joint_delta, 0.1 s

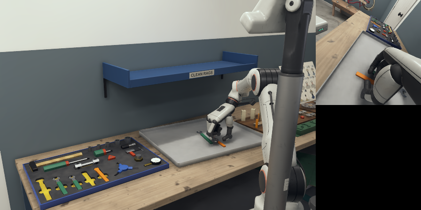R joints 27 34 78 -5 112 -155, 571 -139 835, -13 4 -99, 5 100 4, 10, tips 24 44 154, 25 89 156, 9 61 105, -14 57 93, -30 56 84. Torso joints 344. Base. Camera -526 694 1436, 87 -39 -29, -41 -91 -1

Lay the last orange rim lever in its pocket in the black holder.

R500501502502496500501t500500500i500500500m500500500r500500500l500500500 B500500500
